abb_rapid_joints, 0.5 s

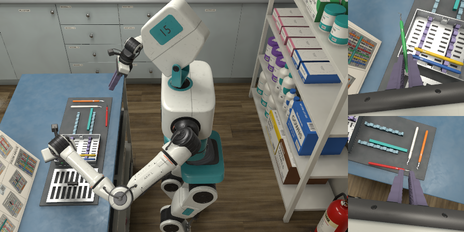R joints 76 74 -55 139 -99 91 53, 404 -261 149, 46 8 -88, 16 -99 0, 13. L joints 59 34 -42 87 -107 85 -23, 589 138 79, 27 -46 -84, -87 -49 -1, 9. Torso joints 356. Base. Camera 114 1128 1299, -1 -72 -70, -100 0 2
T_ROB_R: MoveAbsJ [75.6,73.8,-54.8,139.1,-99.1,90.5,53.4], vmax, fine, tool0;
T_ROB_R: g_MoveTo 12.7;
T_ROB_L: MoveAbsJ [59.1,33.8,-41.5,87.2,-107.0,85.4,-22.8], vmax, fine, tool0;
T_ROB_L: g_MoveTo 8.7;
Set_torso [355.6];
Set_base [0.0,0.0,0.0];

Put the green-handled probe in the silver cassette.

T_ROB_R: MoveAbsJ [75.6,73.8,-54.8,139.1,-99.2,90.6,53.4], vmax, fine, tool0;
T_ROB_L: MoveAbsJ [53.8,28.8,-49.8,118.1,-136.9,98.2,42.9], vmax, fine, tool0;
T_ROB_L: g_MoveTo 0.2;
